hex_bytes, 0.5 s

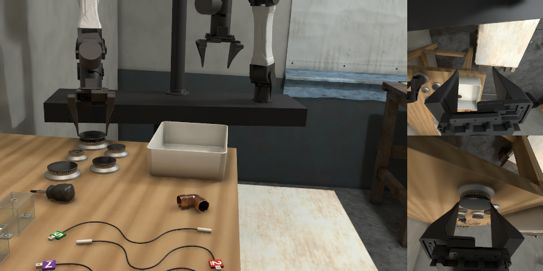R -284 345 1142, 15 79 -59, 97 0 24, 71. L 44 173 1334, -1 100 -2, 99 2 12, 75. Camera 384, 1 29 96, 100 -5 0

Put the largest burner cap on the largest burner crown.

8197F18768057CD80B221800800800800800800000
